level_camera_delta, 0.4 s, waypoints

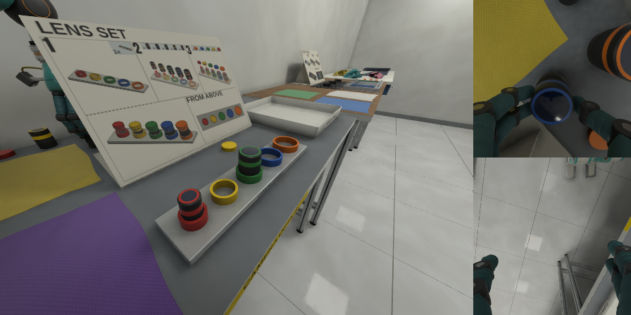R 382 -44 98, 0 100 1, -94 0 34, 126, tips 0 -75 146, 12 74 147, -12 74 147. L -387 156 405, 0 100 1, -19 -1 98, 41, tips 0 30 146, 12 -28 147, -12 -28 147. Base. Head 20 32. Camera 211, 0 53 85, 100 0 0

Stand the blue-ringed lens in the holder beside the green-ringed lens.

R500500500 L499461498500500500484t500483495i500513497m500513497 E499500
